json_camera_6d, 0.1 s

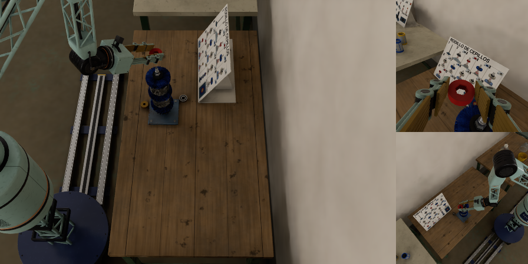R -189 -337 1674, 65 -23 73, 64 67 -36, 54. Base. Camera 1712, -1 -47 -88
{"arm": {"position": [-0.189, -0.337, 1.674], "rotation": [0.406, -0.703, -0.583, 0.643, 0.674, -0.364], "gripper": 0.054}, "base": [0.000, 0.000, 0.000]}

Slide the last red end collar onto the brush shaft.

{"arm": {"position": [-0.185, -0.301, 1.646], "rotation": [0.409, -0.692, -0.595, 0.623, 0.688, -0.372], "gripper": 0.045}, "base": [0.000, 0.000, 0.000]}
